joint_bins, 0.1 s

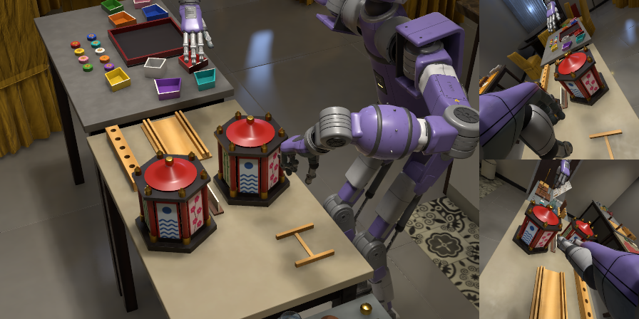R joints 136 73 -109 87 128 -73 -62, 480 -343 223, 0 0 -100, 34 94 0, 29, tips 55 104 75, 26 143 97, 4 153 102, -17 144 98. L joints 107 74 -72 94 117 -77 -51, 471 317 222, 0 0 -100, -34 94 0, 37, tips 15 -21 125, 24 -73 126, 6 -73 125, -10 -41 66. Torso joints 445. Base. Camera 1097 1449 1270, -30 -73 -61, -92 40 -2

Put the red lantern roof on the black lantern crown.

done
